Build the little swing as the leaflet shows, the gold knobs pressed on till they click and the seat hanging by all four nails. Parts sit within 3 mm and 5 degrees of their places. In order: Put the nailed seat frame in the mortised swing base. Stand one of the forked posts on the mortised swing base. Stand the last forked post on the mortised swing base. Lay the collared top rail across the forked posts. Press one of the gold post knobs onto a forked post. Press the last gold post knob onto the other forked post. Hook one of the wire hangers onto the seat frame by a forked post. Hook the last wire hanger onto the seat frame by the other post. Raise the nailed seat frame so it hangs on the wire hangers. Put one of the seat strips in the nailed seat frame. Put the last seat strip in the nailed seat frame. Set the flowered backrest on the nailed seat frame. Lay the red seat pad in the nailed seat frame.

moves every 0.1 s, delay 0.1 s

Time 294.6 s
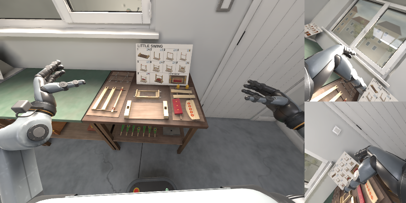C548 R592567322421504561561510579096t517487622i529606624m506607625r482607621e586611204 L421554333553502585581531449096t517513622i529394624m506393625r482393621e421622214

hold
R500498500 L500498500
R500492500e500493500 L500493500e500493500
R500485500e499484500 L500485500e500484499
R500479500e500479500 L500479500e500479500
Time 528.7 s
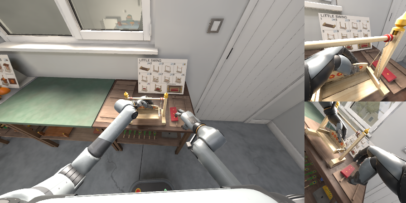C548 R540634329491590543464457583054t517511623i527581625m506582625r487540566e589611208 L497637363567575503488514402000t517461624i524444625m506445624r487446621e427622255

hold
hold
hold
R501503508498495499500t500496500i500505500m500504500 L501500500500499501500t500491497i500506498m500505498
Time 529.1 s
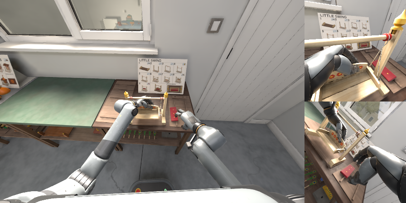C548 R540634329491590543464457583054t517511623i527581625m506582625r487540566e589611208 L497637363567575502487514402000t517461624i524444625m506445624r487447621e430623255

R502506518496490497500 L501500500500498501500t500499500i500501500m500501500e496499500
R503507529495485494500 Lt500501500i500499500m500499500r500499500
R502508536493480492500i500501500 Lt500501500i500498500m500498500r500498500
R502509541491477491500e541456581 Lt500501499i500498499m500498499r500497500
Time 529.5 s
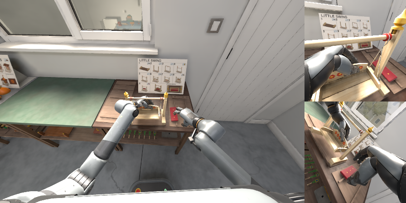C548 R541637338491593535447465578061t517508623i527586625m506585625r487540566e606602231 L497637363566575504489514402003t517463625i524443625m506444625r487446621e428623255

R503509542491476491500e527452581 Lt500502500i500497500m500497500r500496500
R502509537490475490500e511457574 L501499500501500498500t500509499i501492500m500492500r499491500e496500499
R500509530490474490500e496471564 L501498499503500497500t500512499i501490500m500489500r499491500e494499497
R495509523491474490500 L500498498504499496500t500509500i501493500m500492500r499491500
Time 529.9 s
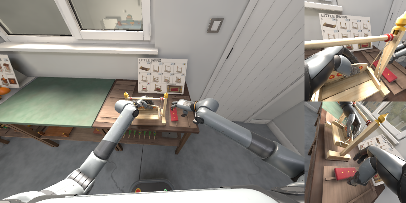C548 R542641354495598518419486557062t517508623i527586625m506586625r487540566e612585262 L498637363567574505489516402014t517468624i525437625m506438625r486439621e427622254

R491509517491474490500 L500498498506499495500
R490509511490475491500 L500497498509499494500t500501500
R492509508491477491500 L501496497511499492500
R495508504493482493500 L500497496513498491500
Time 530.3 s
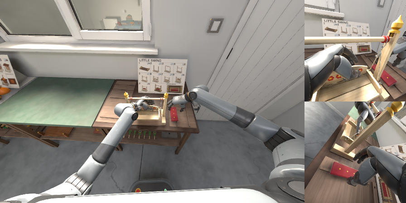C548 R540646361505600503403504522062t517508623i527586625m506586625r487540566e601584281 L498635362573567513492527404026t517474624i525432625m506432625r486432621e427624249

R497507501495487495500 L499497497515498491500
R500509500497492497500 L500496497516498492500
R501511500499497498500 L500497496517498493500
R501508500 L499497496517498493500
